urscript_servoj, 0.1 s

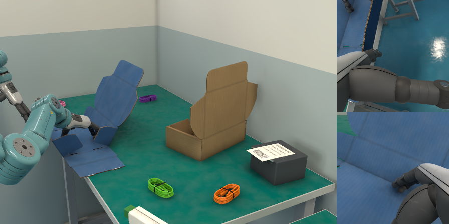R joints 61 1 -70 81 17 -62 78, 541 143 819, 2 43 -90, 99 8 6, 96, tips 15 -9 123, 21 102 125, 4 103 125. L joints -9 59 21 127 71 -90 -17, 331 392 842, -27 22 -94, -71 61 35, 96, tips 91 21 90, 27 -143 97, 4 -153 102. Torso joints 245. Base. Camera 310 -1091 1374, 39 85 -35, 91 -42 0
servoj([1.0574, 0.0103, -1.2268, 1.4199, 0.3010, -1.0857, 1.3700]) # right
rq_move(0) # right
set_thumb([0.015, -0.009, 0.123]) # right
set_index([0.021, 0.102, 0.125]) # right
set_middle([0.004, 0.103, 0.125]) # right
servoj([-0.1578, 1.0337, 0.3601, 2.2149, 1.2341, -1.5729, -0.2926]) # left
rq_move(0) # left
set_thumb([0.091, 0.021, 0.090]) # left
set_index([0.027, -0.143, 0.097]) # left
set_middle([0.004, -0.153, 0.102]) # left
set_torso([0.245])
set_base([0.000, 0.000, 0.0000])

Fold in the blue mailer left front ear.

servoj([1.0459, 0.0008, -1.2359, 1.3800, 0.3005, -1.0614, 1.3680]) # right
rq_move(38) # right
set_thumb([0.014, -0.004, 0.124]) # right
set_middle([0.002, 0.105, 0.126]) # right
servoj([-0.0105, 1.0911, 0.2251, 2.1016, 1.2646, -1.5418, -0.3368]) # left
set_thumb([0.099, 0.021, 0.078]) # left
set_index([0.027, -0.143, 0.096]) # left
set_base([0.000, 0.000, 0.0001])
